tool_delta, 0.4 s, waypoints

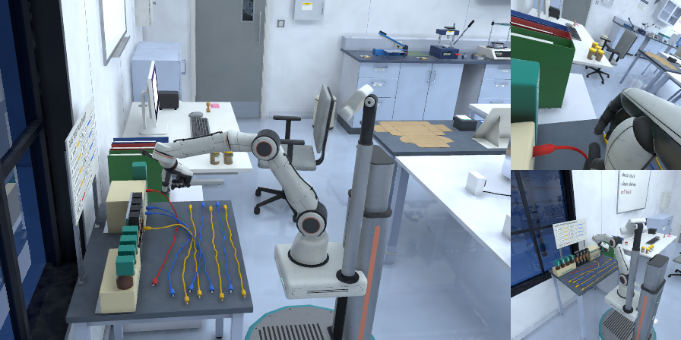R -337 1004 2037, -19 98 10, 47 0 88, 5, tips 24 48 155, 25 86 157, 9 61 105, -14 57 93, -31 56 83. Base. Camera 1109, 2 40 92, 100 -4 0

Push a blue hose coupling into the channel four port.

R459527510492500534501t500500500i500500500m500500500r500500500l501499501 B500500500
